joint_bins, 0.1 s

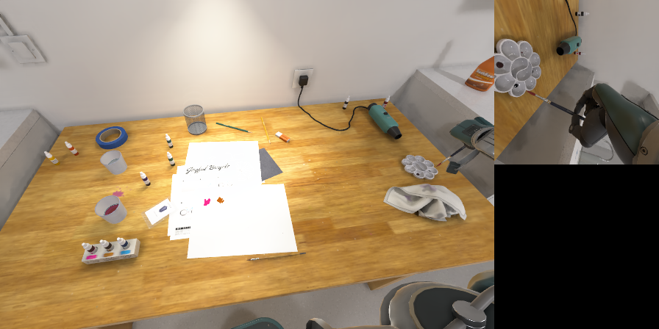R joints 53 92 -83 59 40 -11 8, 390 -850 129, -3 -79 -61, 100 -4 0, 0, tips 18 36 107, 19 53 108, 6 44 67, -10 42 60, -22 40 54. Torso joints 677. Base. Head -17 50. Camera 125 -30 614, 62 -18 -77, -29 -96 0

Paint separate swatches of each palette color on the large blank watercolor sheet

128 128 128 128 128 128 128 0 128 128 128 128 128 128 128 128 128 128 128 128 128 128 128 128 128 128 128 128 128
